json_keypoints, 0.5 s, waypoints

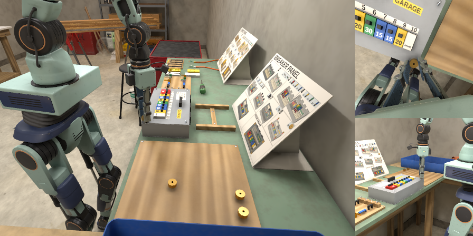R 327 44 88, 0 0 -100, 71 -70 0, 24. Base. Camera 580 -583 486, -17 83 -53, 98 21 1
{"arm": {"points": [326.9, 44.0, 208.4, 311.7, 59.4, 88.4, 342.8, 28.9, 88.5]}, "base": [0.0, 0.0, 0.000]}

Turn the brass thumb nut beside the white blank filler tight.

{"arm": {"points": [325.8, 44.3, 208.2, 305.2, 65.1, 88.2, 347.4, 24.1, 88.3]}}
